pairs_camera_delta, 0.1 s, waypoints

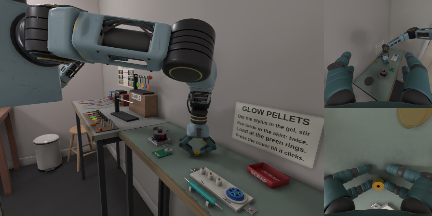R 133 183 652, -2 97 23, 99 6 -15, 29, tips 19 -23 109, 19 23 109, -19 20 106, -19 -19 107. L -221 -260 826, 88 24 -41, -46 23 -86, 112, tips 19 66 131, 19 -66 131, -19 -66 131, -19 66 131. Base. Camera 316, 2 -97 -22

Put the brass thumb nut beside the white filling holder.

R: position x=-1 y=-9 z=-2 grip=+1 thumb thumb_x=+0 thumb_y=+0 thumb_z=+0 index index_x=+0 index_y=+0 index_z=+0 middle middle_x=+0 middle_y=+2 middle_z=+2 ring ring_x=+0 ring_y=-3 ring_z=+1 | L: position x=+0 y=+0 z=+0 | base forward=+0 left=+0 turn_left=+0.0
